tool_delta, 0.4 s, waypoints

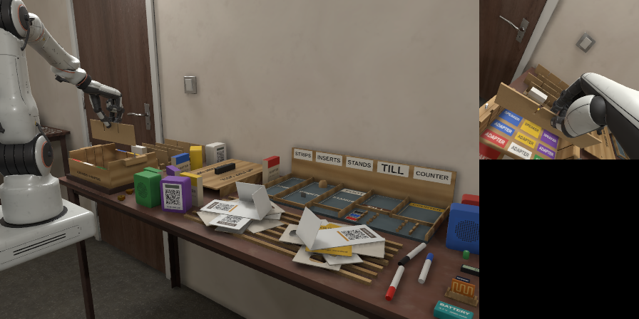R -541 227 1536, 9 99 12, 64 -15 75, 0, tips 21 56 176, 35 75 178, 8 76 177, -14 60 80, -31 60 72. Base. Camera 470, 0 25 97, 100 2 0

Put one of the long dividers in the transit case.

R497448516502499500500t503520493i497489496m500493497r500500500l501500500 B500500500
